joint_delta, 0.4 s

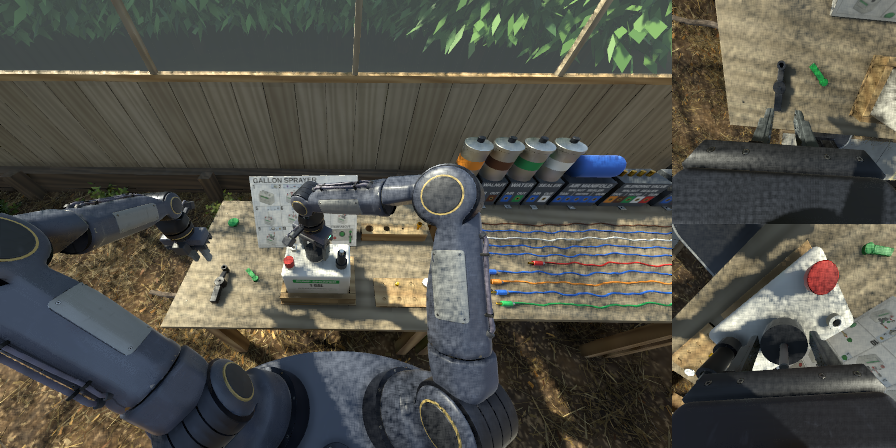R joints -20 54 25 83 -40 65 -88, 458 68 201, 0 0 -100, 52 85 0, 72. L joints 39 26 18 94 -32 56 -6, 438 423 195, 1 0 -100, 1 -100 0, 29. Torso joints 506. Base. Head 0 49. Camera 51 2 797, 66 0 -75, 0 -100 0

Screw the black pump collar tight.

R549524586500430536081460 B500500500
